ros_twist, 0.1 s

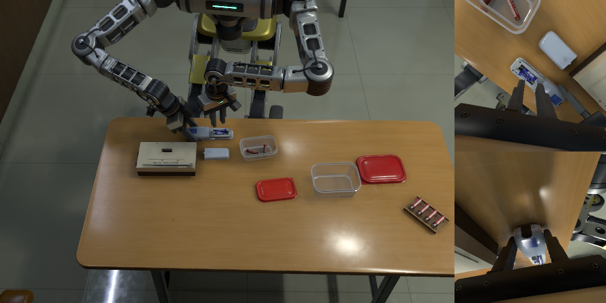R 360 -68 537, -7 47 -88, -99 -15 0, 48. L 350 14 594, -1 0 -100, 61 -79 0, 21. Base. Camera 1411 231 1755, -63 -11 -77, -16 99 -1

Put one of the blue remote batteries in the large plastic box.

right_twist: {linear: {x: 0.000, y: 0.000, z: 0.000}, angular: {x: 0.00, y: 0.00, z: 0.00}}
right_gripper: {position: 0.038}
left_twist: {linear: {x: 0.019, y: -0.021, z: 0.003}, angular: {x: 0.00, y: 0.00, z: 1.74}}
left_gripper: {position: 0.021}
cmd_vel: {linear: {x: 0.000, y: 0.000}, angular: {z: 0.00}}
